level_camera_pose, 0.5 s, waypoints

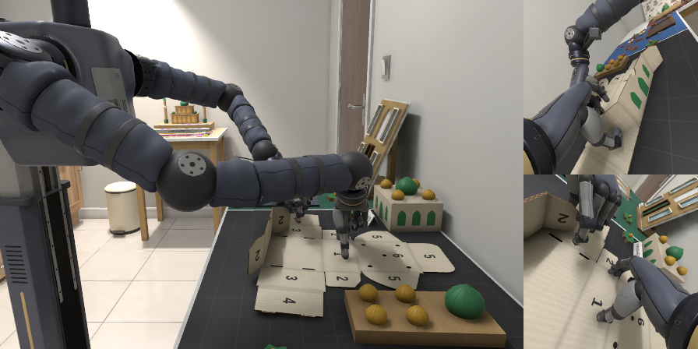R 177 362 800, 2 100 1, 20 -1 98, 81, tips 11 -5 123, 23 90 126, 6 92 124, -10 41 65, -21 39 59. L 62 336 865, 10 92 -37, -47 38 80, 39, tips 15 -9 115, 15 -84 116, 6 -43 74, -10 -40 66, -21 -39 60. Base. Camera 378, 0 24 97, 100 2 0
R544591450502600501520499598081t500500500i500500500m500500500r500500500l500500500 L515584466510592463453538580039t500500500i500500500m500500500r500500500l500500500 B500500500

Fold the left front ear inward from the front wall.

R543595449500600500520500598077t504505501i500503500m500499501r500500499 L517584463507592462463538585039t500499500i500501500l500500501
